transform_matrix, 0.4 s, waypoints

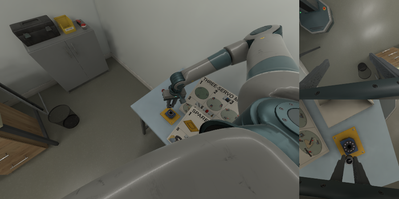R 407 -325 93, 1 0 -100, 27 96 0, 23. L 465 530 433, 0 0 -100, 0 100 0, 128. Base. Head -25 57. Camera 117 -29 781, 49 -23 -84, -43 -90 0
right matrix: -0.963 0.270 0.009 0.407 0.270 0.963 -0.003 -0.325 -0.009 0.000 -1.000 0.093; gripper: 0.023
left matrix: -1.000 -0.001 -0.001 0.465 -0.001 1.000 -0.001 0.530 0.001 -0.001 -1.000 0.433; gripper: 0.128
base: 0.000 0.000 0.000
head: -0.441 1.000

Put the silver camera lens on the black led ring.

right matrix: -0.965 0.261 0.002 0.375 0.261 0.965 -0.001 -0.321 -0.002 0.000 -1.000 0.070; gripper: 0.000
left matrix: -1.000 -0.001 -0.002 0.466 -0.001 1.000 -0.001 0.530 0.002 -0.001 -1.000 0.433
head: -0.439 1.000
